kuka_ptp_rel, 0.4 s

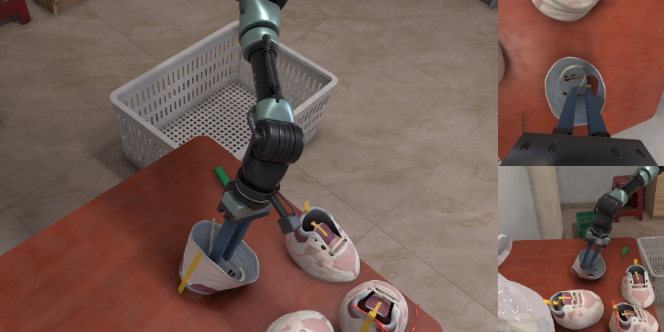R joints -36 30 -69 68 10 -72 157, 216 454 62, 27 19 -94, 78 54 33, 16. Torso joints 589. Camera 265 1005 903, -9 -66 -74, -99 2 10

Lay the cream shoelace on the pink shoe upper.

PTP_REL {A1 6.24, A2 -1.56, A3 -1.27, A4 18.50, A5 -0.91, A6 -15.54, A7 -1.53}
GRIP(61.2)
